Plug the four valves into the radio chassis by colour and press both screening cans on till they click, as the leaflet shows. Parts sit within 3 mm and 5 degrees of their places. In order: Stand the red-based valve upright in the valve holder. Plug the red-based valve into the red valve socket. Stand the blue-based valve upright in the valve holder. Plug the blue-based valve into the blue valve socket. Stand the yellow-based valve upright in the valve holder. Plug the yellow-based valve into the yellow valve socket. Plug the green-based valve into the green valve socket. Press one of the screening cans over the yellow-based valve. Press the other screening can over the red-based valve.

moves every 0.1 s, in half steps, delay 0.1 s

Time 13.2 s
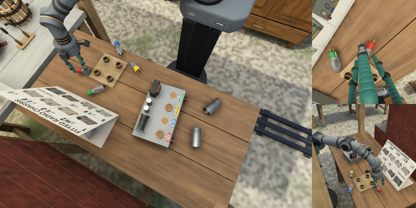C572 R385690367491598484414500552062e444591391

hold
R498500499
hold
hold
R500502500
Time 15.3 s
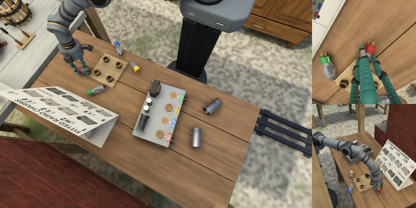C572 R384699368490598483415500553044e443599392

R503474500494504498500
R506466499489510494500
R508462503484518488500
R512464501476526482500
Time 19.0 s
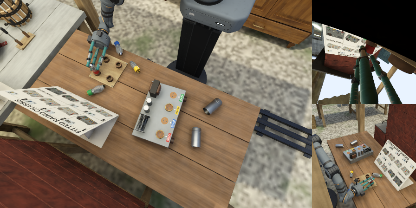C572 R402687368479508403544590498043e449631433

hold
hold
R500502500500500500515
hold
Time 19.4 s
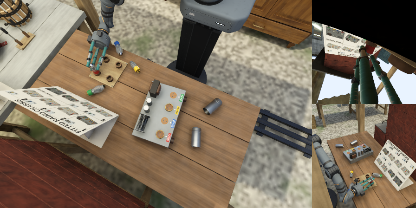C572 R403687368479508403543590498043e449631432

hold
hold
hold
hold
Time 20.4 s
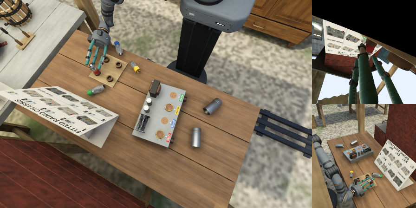C572 R403687371478509403544590498059e448629435

R508480532509496479500
R509476527514494465500
R508476516521492453500
R506478505529494442490
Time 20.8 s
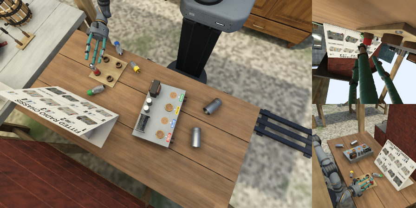C572 R404682377483519403560580506059e445619439

R504478498535498438500
R502478494538504441500
R500480493539508446500
R502482491539512452500
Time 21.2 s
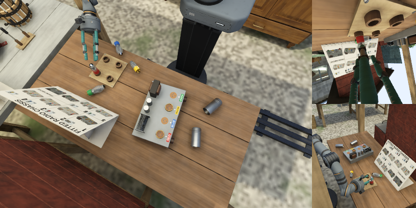C572 R405677376499551414590538521049e442593431

R500484490540518455500
R500484487543522457500
R500484487544524463500
R500484487543528467500
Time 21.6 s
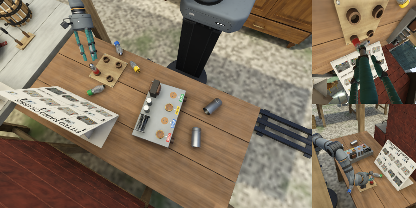C572 R405674374507574433599502513049e444579418

R499486489542532472500
R497486488543534477500
R497486485543538480500
R498488483542540484500
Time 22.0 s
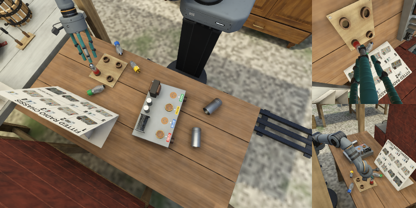C572 R405671371508588453598485489049e447572408

R497490485543542490500
R497492485542544494500
R497498485540544498500
R498506486537540501500
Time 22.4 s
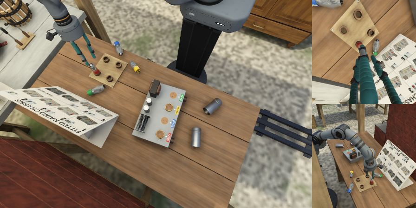C572 R404669368503599483586489450049e453567389

R499514489530532503500
R498518493520524503500
R498518499512514501500
R502516501506506499500
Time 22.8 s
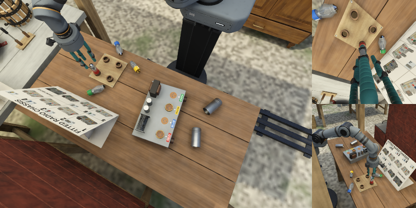C572 R404671366500600498575499434049e454569381

hold
R501504498
hold
R500500500
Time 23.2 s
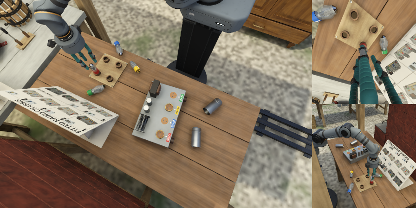C572 R404673366501600500574500433049e454571380

hold
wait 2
R500510500
R500524500500502503500
R501542498
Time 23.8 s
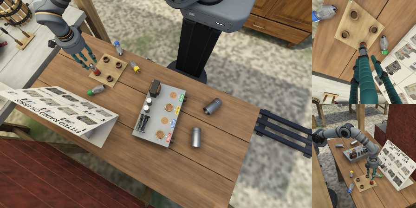C572 R404675366500600500574500433049e454572379

R500554497
R498560499
R498558499
R500540500
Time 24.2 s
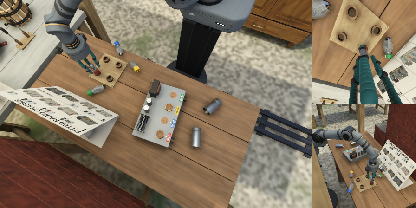C572 R404688366500600500574500433049e451580378

R500520500499500502471
R500508500
R500506500
hold
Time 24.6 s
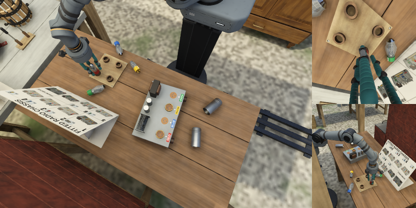C572 R404691366499600500574500433037e451582378

hold
hold
hold
hold
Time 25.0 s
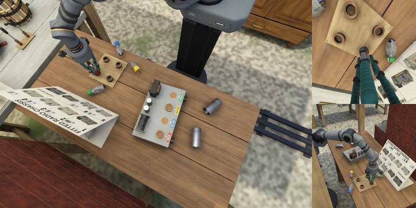C572 R404691366499600500574500433031e451582378

R500494500
R500484500
R500470500
R501458498500496500500
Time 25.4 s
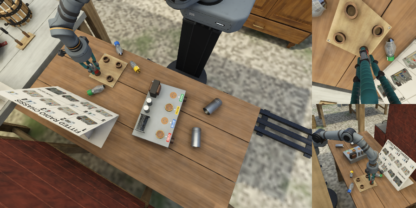C572 R404688366499600500574501433031e452579378

R509444492500488503500e516448502
R518434483501480506500
R529430472498468509500
R542434459499458512500
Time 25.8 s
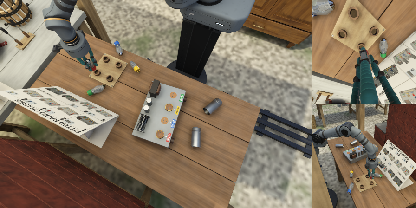C572 R407674362494600498583504445031e458566378

R554442446499450514500
R563452437499446514500
R569462430500444513500
R572470426500444513500
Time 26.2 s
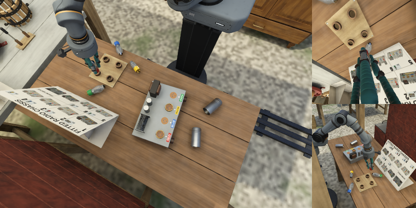C572 R420663349483598493597515481031e473550372

R572476426500446513500
R573478428501448511500
R573482428503448510500
R573486428504448508500
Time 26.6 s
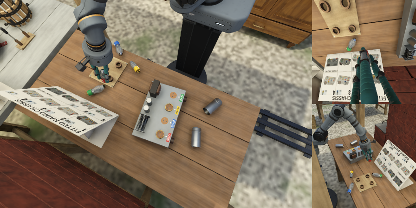C572 R434659335478597487596524517031e483545367

R576490424504446505500
R578492424505446504500
R578494424506446505500
R577498426508448503500
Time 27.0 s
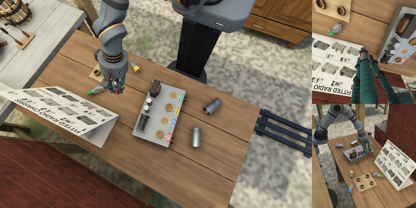C572 R453656317480596482577527558031e496541359

R576500427509450502500
R574502426510448500500
R576506427511448499500
R577508426512448497500
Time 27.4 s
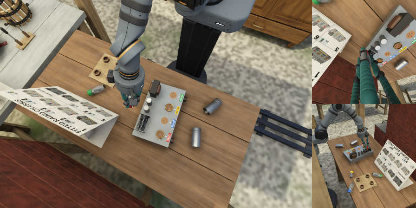C572 R468657302485597483552523582031e502543352

R577514426514448495500
R574518430514450495500
R570528432514448495500
R566538437514450495500
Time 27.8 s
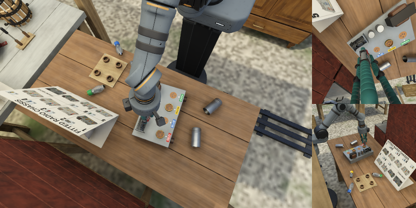C572 R484660287494599490517511598031e508549339

R556548447514454495500
R544554456511460496500
R528554471507472498500
R515548487504484498500
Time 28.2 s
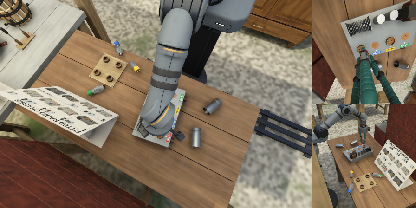C572 R496672276499600500483500598031e513567323

R505532496501492498500
R501518498
R498508499
hold
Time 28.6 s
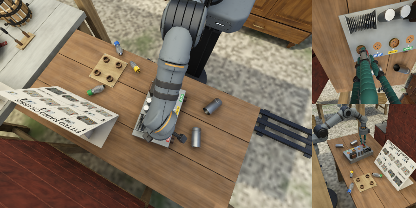C572 R497678275500600501479499598031e513571321

hold
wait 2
R498502499500502500500
R498506496
R496512492498504499500
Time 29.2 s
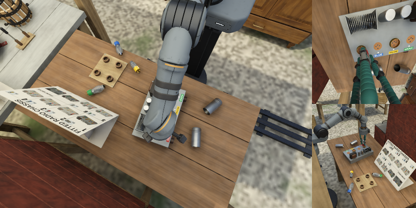C572 R497678275500600501480499598031e513571321

R495514491498504499500
R496516492497504500500
R499514494
R501512498
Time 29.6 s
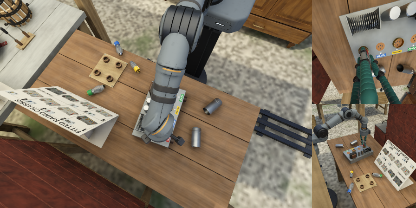C572 R496681273500600499483501598031e512574320

R500510500
R500510500
R498510499
R498510499
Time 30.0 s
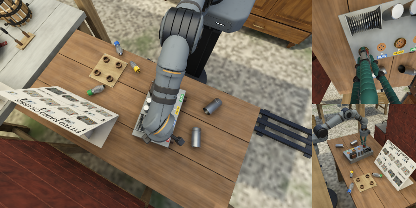C572 R496682273500600499483501598030e512575320

hold
hold
hold
R500510500
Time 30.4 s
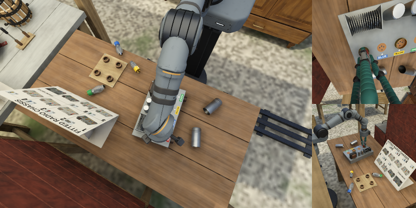C572 R496683273500600499483501598030e512575319

R500516500
R500524500
R498532499
R498534499
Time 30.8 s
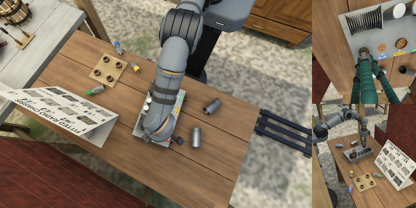C572 R496684273500600498483502598030e512577319

hold
hold
R500518500
R500512500
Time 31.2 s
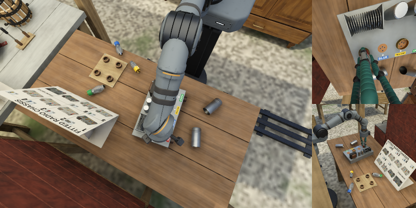C572 R496685273500600499483501599031e512577319

R500504500
R500500500
R500498500
hold
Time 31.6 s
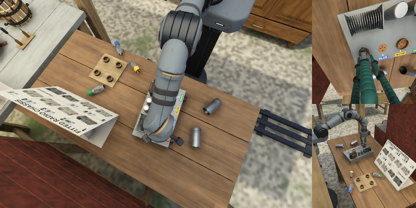C572 R496685273500600499483501599031e512576319

hold
R500498500501500498515
hold
hold
R500500500
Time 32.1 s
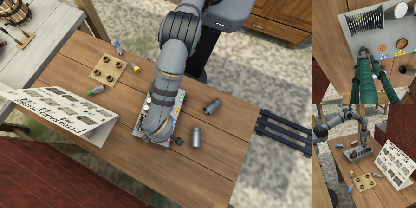C572 R496685273501600499483501599041e511576319

hold
hold
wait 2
R500492500
R500480500
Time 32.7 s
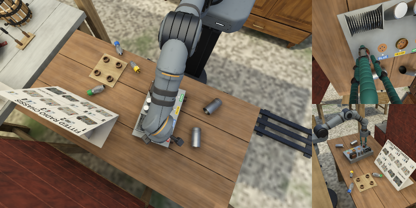C572 R496685273501600499483501599046e511576319

R500460500
R499444502
R497430510499502502500
R491426521499502504500
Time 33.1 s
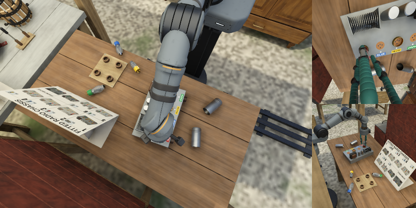C572 R496675273501600499483501599046e512568323

R482434539498504506500
R472450559497506508500
R463468578495506509500
R459480590494506511524e482440569
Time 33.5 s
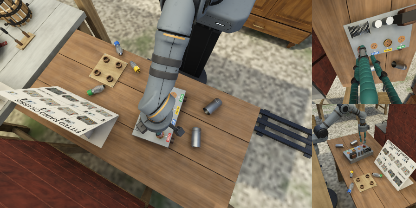C572 R492663281496600496486503599046e512556331

R457490596494506511500
R456496597493506510500
R457502598492506507500
R459504597494506505500
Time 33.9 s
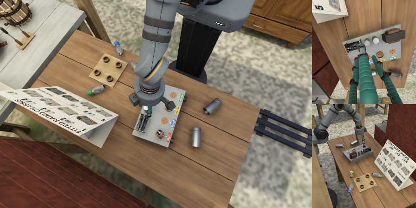C572 R483660301488599490490508599060e508544346

R457504598496506505500
R457506598499506502500
R457508596500506500500
R457510596503508500500
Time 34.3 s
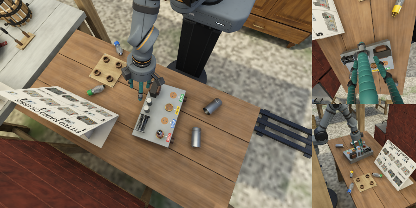C572 R472661325484598486494513599070e501538362

R456510600506508499500
R455510602507508498500
R455512602507508498500
R456514600507508498500
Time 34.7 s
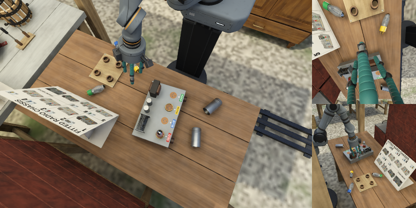C572 R463662343483598489499511599070e494537370

R457514596506508499500
R458514594508510499500
R457516593507510498500
R455518594506508499500
